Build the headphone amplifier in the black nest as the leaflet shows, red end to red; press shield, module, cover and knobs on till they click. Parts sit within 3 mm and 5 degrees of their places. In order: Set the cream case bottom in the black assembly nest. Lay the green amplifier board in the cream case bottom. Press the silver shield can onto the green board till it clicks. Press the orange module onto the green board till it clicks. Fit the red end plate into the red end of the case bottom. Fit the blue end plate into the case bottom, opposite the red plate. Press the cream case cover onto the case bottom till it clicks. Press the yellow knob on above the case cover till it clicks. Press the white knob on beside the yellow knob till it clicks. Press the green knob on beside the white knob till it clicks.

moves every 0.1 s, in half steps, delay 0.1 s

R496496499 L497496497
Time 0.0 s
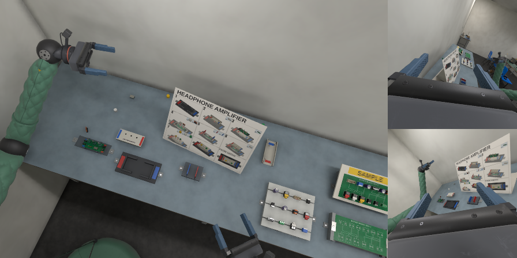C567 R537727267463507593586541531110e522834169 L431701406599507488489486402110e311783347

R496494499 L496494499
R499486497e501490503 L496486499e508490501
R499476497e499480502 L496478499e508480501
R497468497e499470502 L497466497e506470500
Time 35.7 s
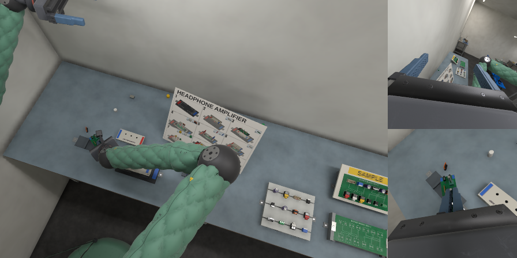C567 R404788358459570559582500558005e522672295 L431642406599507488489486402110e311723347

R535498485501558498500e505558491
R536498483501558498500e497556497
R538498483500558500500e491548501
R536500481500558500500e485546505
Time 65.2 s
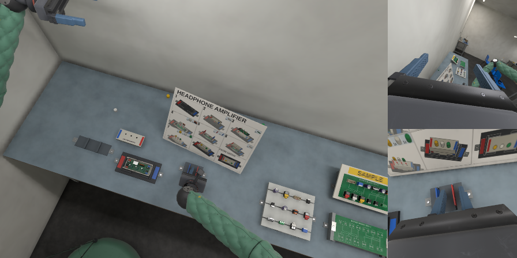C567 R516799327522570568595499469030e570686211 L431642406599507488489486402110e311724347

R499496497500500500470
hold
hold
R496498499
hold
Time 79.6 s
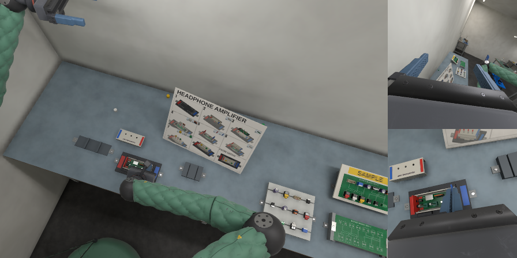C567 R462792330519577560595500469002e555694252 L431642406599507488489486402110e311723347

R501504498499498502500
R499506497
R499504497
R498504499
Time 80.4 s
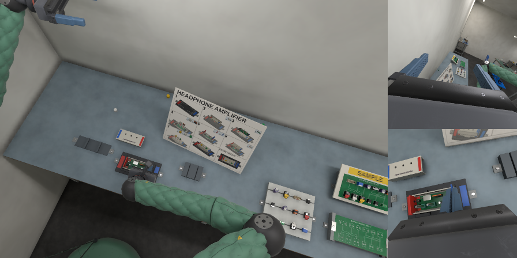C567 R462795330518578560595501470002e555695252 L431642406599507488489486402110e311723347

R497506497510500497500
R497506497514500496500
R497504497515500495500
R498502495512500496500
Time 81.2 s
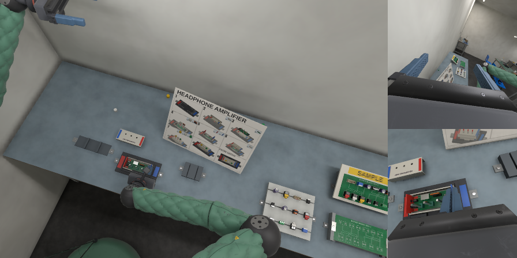C567 R462797329522570569595500470002e554701251 L431642406599507488489486402110e311723347

hold
hold
R498496499500500500500
hold
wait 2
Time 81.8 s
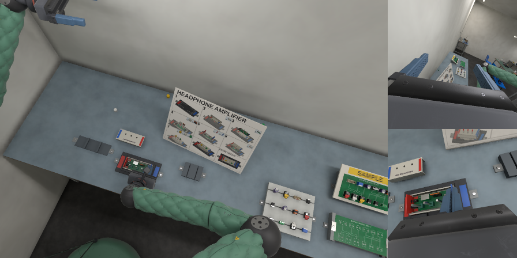C567 R462797329521570569595501470002e554701251 L431642406599507488489486402110e311723347

R498498499500500500510
hold
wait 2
R497496497
R497486497
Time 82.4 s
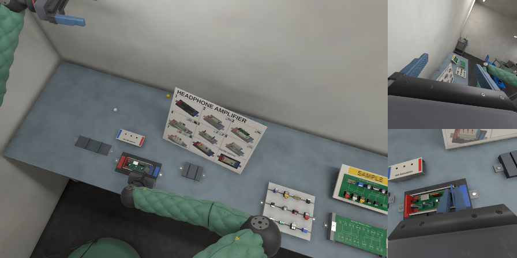C567 R462797329521570568595501469012e554701251 L431642406599507488489486402110e311723347

R497470497
R496446501500498500500
R494426504500492500510
R484438522501476498500
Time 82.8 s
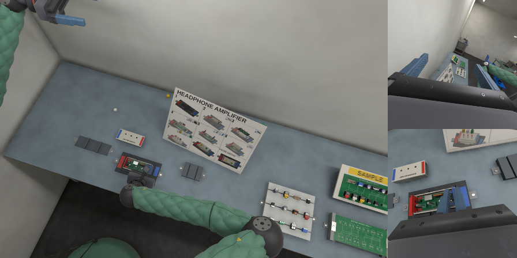C567 R462792329521570569595501470012e555698250 L431642406599507488489486402110e311723347

R471466541501458498511e505450510
R465486551500446500500
R464494553500442500510
R465498551500444500500
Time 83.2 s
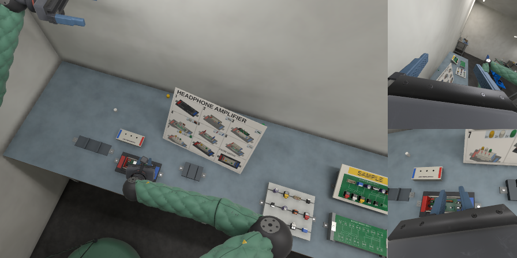C567 R457783337502570572600501497031e557688250 L431642406599507488489486402110e311723347

R464496549500444500509
R463496546500442500500
R463496546500442500510
R465498547500444500500
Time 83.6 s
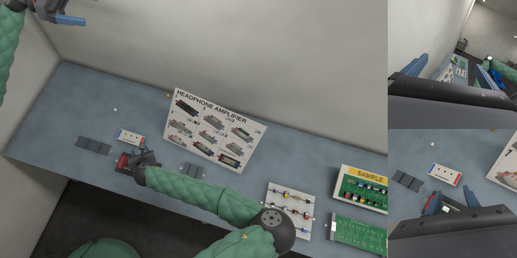C567 R450783348473570567593500537050e555678254 L431642406599507488489486402110e311723347

R465498547500444500509
R466496543500444500500
R468496542500446500509
R471500541498446499500
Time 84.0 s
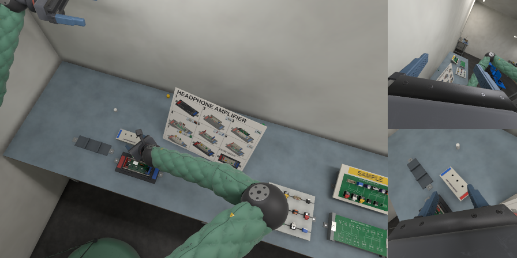C567 R442783358448569550569500572069e546663270 L431642406599507488489486402110e311723347

R472508537498448499504
R477528530500458500500
R485550518500472500500
R493550508500484500500
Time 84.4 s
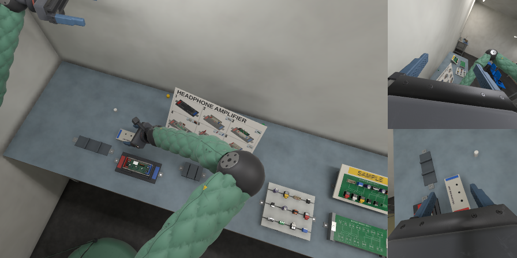C567 R437786366434569528539500592082e531654286 L431642406599507488489486402110e311723347

R497536501
R499520497
R499508496
hold
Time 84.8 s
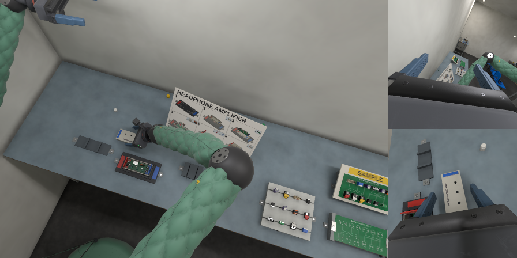C567 R436795368432569523532501595082e528661290 L431642406599507488489486402110e311723347

hold
R498498499
hold
hold
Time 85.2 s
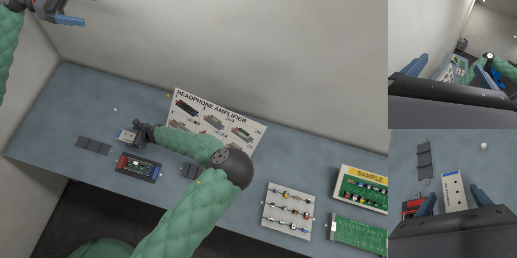C567 R436795368432569523532500595082e528662290 L431642406599507488489486402110e311723347

hold
hold
R501496496
hold
hold
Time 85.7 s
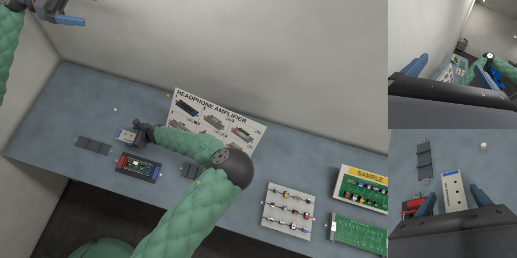C567 R436795368432569523533500595082e528662290 L431642406599507488489486402110e311723347

hold
R491510501
R486522504501500498500
R486526504
R489522502
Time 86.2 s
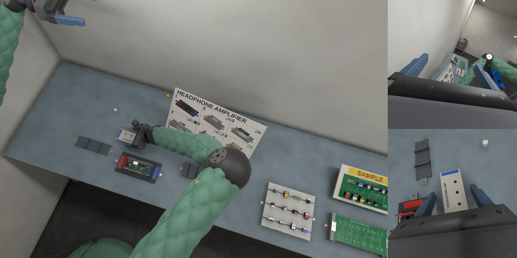C567 R435799368432570523532500595082e527664291 L431642406599507488489486402110e311723347

R492518497
R499512497
hold
R501498498500500500462
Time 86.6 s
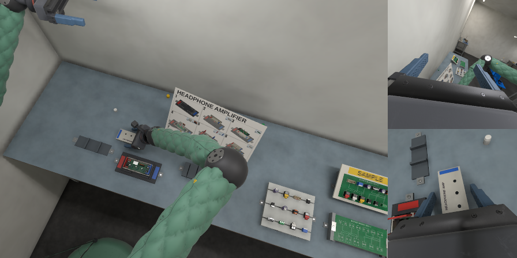C567 R434803369432570523532500595082e526668292 L431642406599507488489486402110e311723347

Re485508514 Le512498502
hold
hold
R498494499
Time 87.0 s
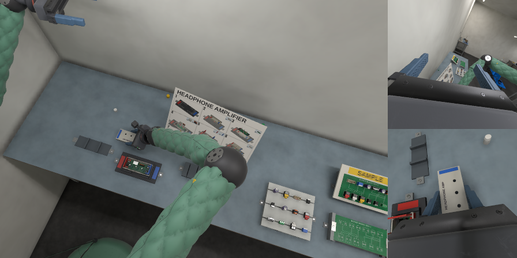C567 R434803369432570523532500595055e525668292 L431642406599507488489486402110e311723347

R499480497
R499460497
R499432497
R499414497500504500500
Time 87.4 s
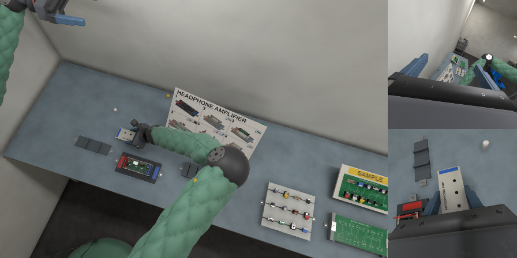C567 R434797369432570523532500595055e526665292 L431642406599507488489486402110e311723347

R502422494501520498500
R503446491501538498500
R507472487502550501500
R510490489504556501500
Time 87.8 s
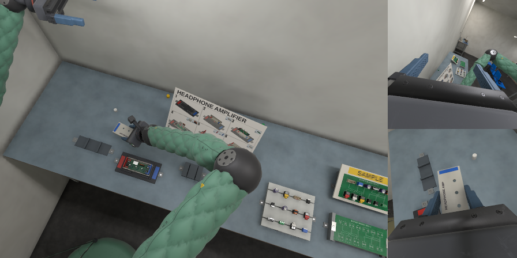C567 R434783367439570536550499587055e530653286 L431642406599507488489486402110e311723347

R511500487503558499500e549586456
R512498485503558497500e542592459
R512498483503558497500e528588468 Le508498501
R510496482503556499500e513580481
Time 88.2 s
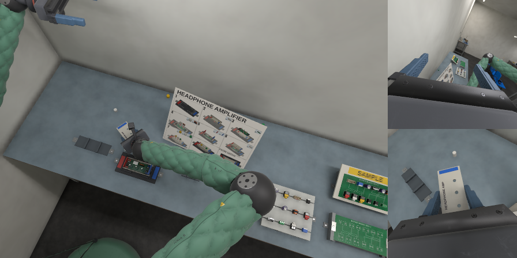C567 R437783365460570559582497558055e542667275 L431642406599507488489486402110e311723347

R509500480501558498500e499572496
R511496481501558496500e489562507
R511498481501560496500e478556520
R512500479501560496500e470548530
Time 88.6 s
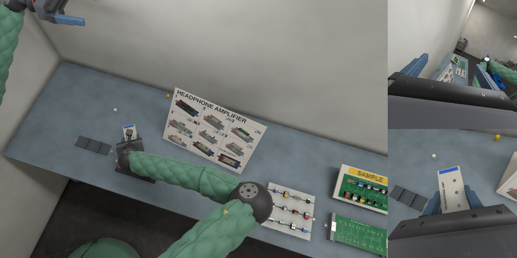C567 R440783361489570571598496519055e544681272 L431642406599507488489486402110e311723347

R512498479501558496500
R510498476501558496500
R510498476499558496500
R509498474499558496500
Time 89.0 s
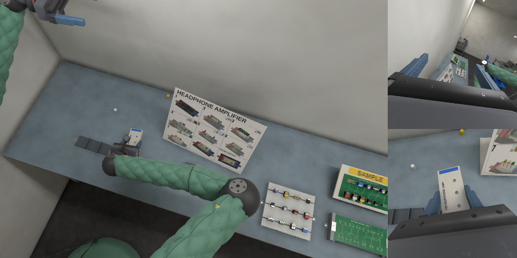C567 R443783356522570568597494475055e539691276 L431642406599507488489486402110e311723347

R509498474499558496500
R510498472499558496500
R510498472499558497500e458540530
R509500469499560497500
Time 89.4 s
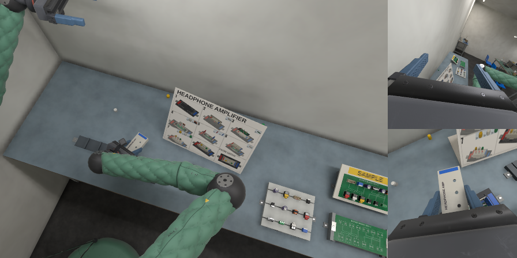C567 R446783351549569552578491438055e531700282 L431642406599507488489486402110e311723347

R507498468497560497500e460540524
R505498468497556497500e458510534
R505498468499558497500e459476545
R505498468498558499500e458458549
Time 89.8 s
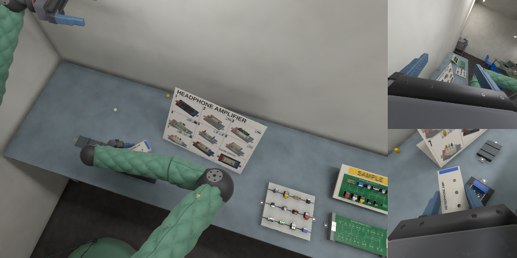C567 R448783344568569526544489411055e524706288 L431642406599507488489486402110e311723347

R504496470496558501500e461454544
R502496469496560501500e465450541
R501498466498558499500e468450536
R500500468498556499500e470452532
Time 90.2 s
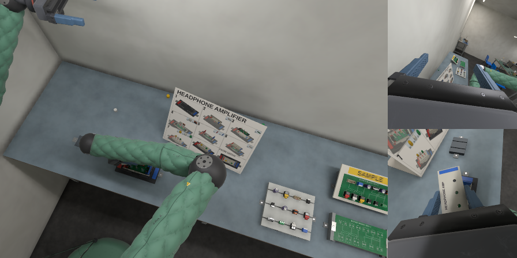C567 R449783337573569493503487401055e517696296 L431642406599507488489486402110e311723347

R499514472497550501500e475470523
R499528478497540501500e477488517
R500536487499522502500e474490519
R499532496e469484523
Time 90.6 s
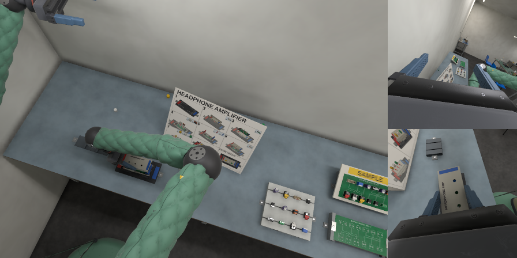C567 R449788332567568469471486405055e512689301 L431642406599507488489486402110e311723347

R499518497e478492515
R501508498e487502508
Re492508504
R501498498500502500500
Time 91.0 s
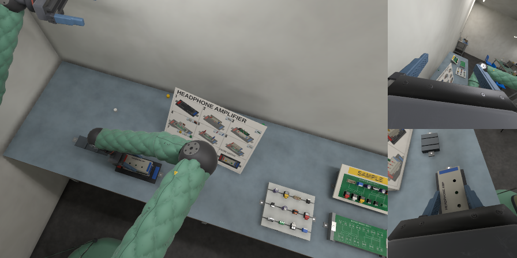C567 R449792332566568469470486406055e509685303 L430642406599507488489486402110e311723347

hold
hold
R501500498
R500504500
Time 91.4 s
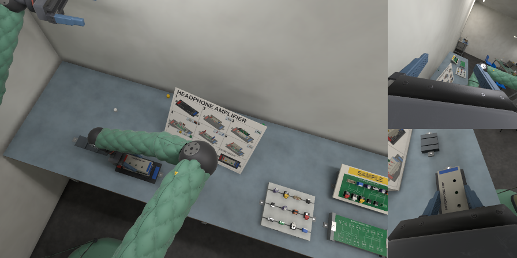C567 R449792332566568468469486406055e509686303 L431642406599507488489486402110e311723347

R500506500499500502500
R499506497
R499504496502500501500
R498502493
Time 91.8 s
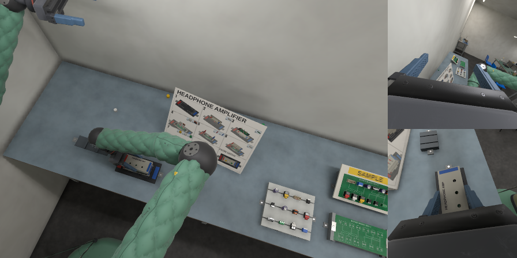C567 R449793332565569468469485406055e509687303 L431642406599507488489486402110e311723347

R499500491504500499500
R498498493507500498500
R499498496510500497500
R499500496510500497500
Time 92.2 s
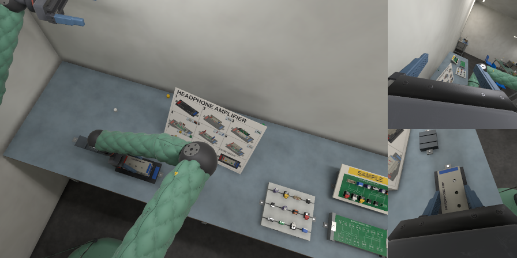C567 R448794331566569471469490405055e509687303 L431642406599507488489486402110e311723347

R499502496510500497500
R499502496512500496500
R501502496512500496500e489500507
R501500498
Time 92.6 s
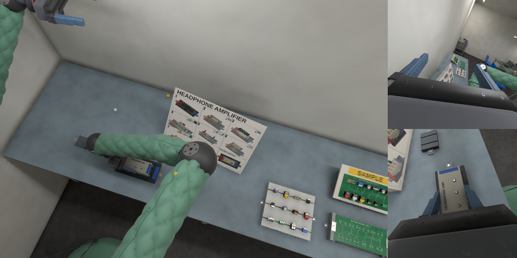C567 R448795331568570477469499405055e509687303 L431642406599507488489486402110e311723347

R501502498
R500506500
R503508499
R501508498
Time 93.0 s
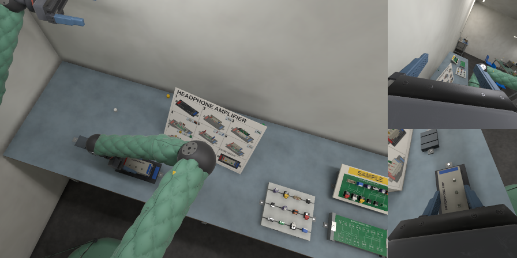C567 R448796331568569478469500405055e508687304 L431642406599507488489486402110e311723347

R501508498
R501508498
R501508496
R501514496
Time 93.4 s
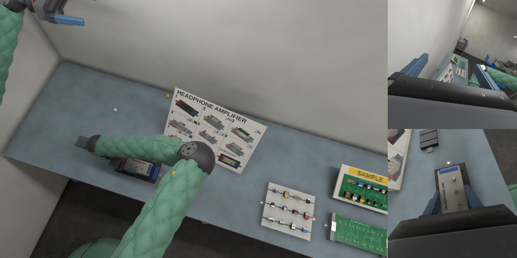C567 R448798331569569478469500405055e507688304 L431641406599507488489486402110e311723347

R501518496
R501518496
hold
R501518496
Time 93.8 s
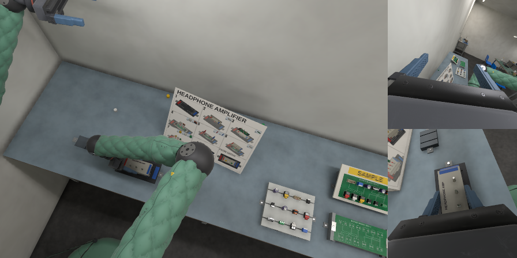C567 R449798331569568478469500405055e507689304 L431641405599507488489486402110e311723347

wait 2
R501514498
R501508498501500503500
R501502498
R501498498500500500510
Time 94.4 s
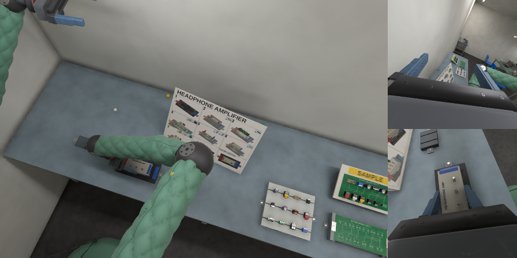C567 R449798331570568477469500405055e506689304 L431642406599507488489486402110e311723347

hold
R499498497
hold
R499492496
